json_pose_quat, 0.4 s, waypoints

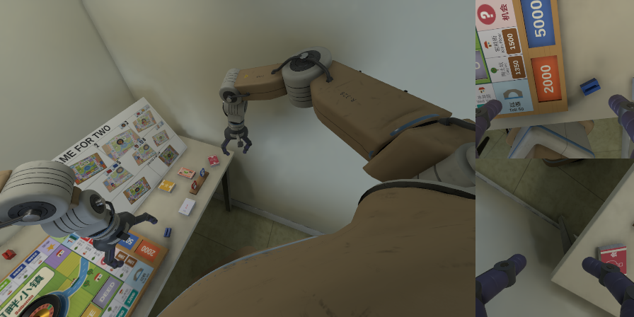R 495 -262 105, 0 0 -100, 34 94 0, 58, tips 0 -38 146, 0 37 146. L 329 170 106, 0 1 -100, 56 -83 0, 112, tips 0 65 146, 0 -64 146. Base. Camera 87 -38 633, 55 -31 -78, -49 -87 0
{"right": {"position": [0.495, -0.262, 0.105], "rotation": [0.001, 0.175, 0.985, 0.001], "gripper": 0.058, "thumb": [0.000, -0.038, 0.146], "index": [0.000, 0.037, 0.146]}, "left": {"position": [0.329, 0.170, 0.106], "rotation": [0.002, -0.955, -0.295, -0.003], "gripper": 0.112, "thumb": [0.000, 0.065, 0.146], "index": [0.000, -0.064, 0.146]}, "base": [0.000, 0.000, 0.000]}

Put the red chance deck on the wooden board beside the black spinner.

{"right": {"position": [0.495, -0.263, 0.105], "rotation": [0.000, 0.175, 0.985, 0.002], "index": [0.000, 0.037, 0.147]}, "left": {"position": [0.343, 0.063, 0.107], "rotation": [0.000, -0.912, -0.409, -0.001]}, "base": [0.000, 0.000, -0.001]}
